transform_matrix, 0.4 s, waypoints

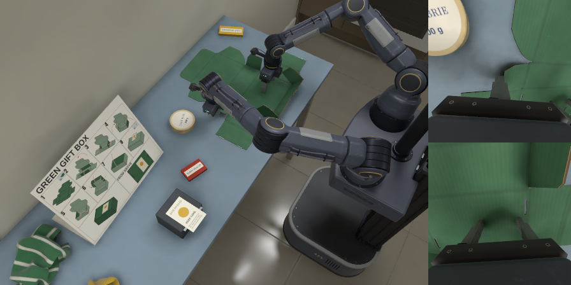R 555 -49 15, 0 0 -100, 5 -100 0, 74. L 649 204 28, 2 -22 -98, 5 -97 22, 0. Base. Camera 138 986 1284, 30 -44 -85, -83 -56 0
right matrix: 0.999 0.047 0.000 0.555 0.047 -0.999 0.000 -0.049 0.000 0.000 -1.000 0.015; gripper: 0.074
left matrix: 0.998 0.055 0.018 0.649 0.058 -0.975 -0.217 0.204 0.006 0.217 -0.976 0.028; gripper: 0.000
base: 0.000 0.000 0.000

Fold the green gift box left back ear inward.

right matrix: 0.999 0.047 -0.001 0.555 0.047 -0.999 -0.002 -0.048 -0.001 0.002 -1.000 0.002; gripper: 0.073
left matrix: 0.999 0.045 0.015 0.650 0.047 -0.960 -0.277 0.170 0.002 0.278 -0.961 0.056
